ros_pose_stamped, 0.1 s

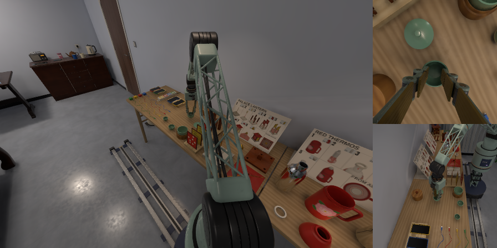R 779 -596 88, 1 -1 -100, 62 78 0, 41. Camera 42 152 825, 56 -52 -64, -68 -73 0
pose: {position: {x: 0.7786, y: -0.5960, z: 0.0883}, orientation: {x: 0.331, y: 0.944, z: -0.001, w: 0.006}}
gripper: {position: 0.0406}

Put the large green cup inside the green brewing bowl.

pose: {position: {x: 0.7643, y: -0.5688, z: 0.1214}, orientation: {x: 0.327, y: 0.945, z: 0.001, w: 0.001}}
